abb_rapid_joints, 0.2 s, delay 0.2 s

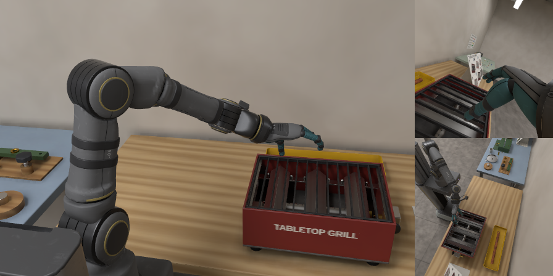R joints 15 7 -19 117 -90 31 140, 429 -351 1101, 43 -35 -83, -8 -93 35, 80, tips 13 -7 104, 20 85 105, 5 86 105. Torso joints 584. Base. Camera -502 -368 1621, 85 22 -47, 23 -97 -4
MoveAbsJ [15.1,7.3,-19.1,117.0,-90.4,30.7,140.0], vmax, fine, tool0;
g_MoveTo 79.9;
Set_thumb [12.8,-6.9,104.3];
Set_index [20.0,85.3,105.4];
Set_middle [5.4,85.7,105.3];
Set_torso [583.6];
Set_base [0.0,0.0,0.0];

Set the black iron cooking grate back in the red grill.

MoveAbsJ [14.8,6.0,-19.1,118.5,-93.7,31.3,143.7], vmax, fine, tool0;
Set_thumb [12.8,-6.9,104.4];
Set_index [19.9,85.1,105.4];
Set_middle [5.3,85.9,105.3];
